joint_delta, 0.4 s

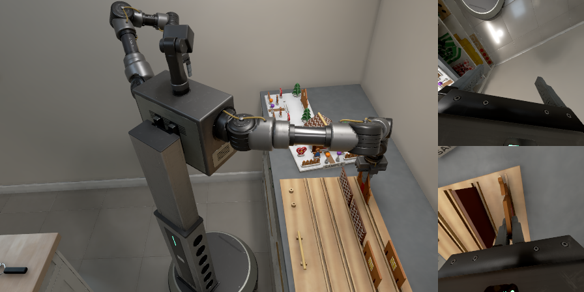R joints 95 65 -124 77 -62 8 -114, 470 -596 102, 0 0 -100, 63 -78 0, 7. L joints -31 130 24 114 -63 25 139, 441 453 333, 0 0 -100, 0 100 0, 110. Torso joints 905. Base. Camera -568 -787 1189, 52 53 -67, 65 -76 -10

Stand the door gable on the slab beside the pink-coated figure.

R582505515515406510521497 L500500500499500500499500 B500500500
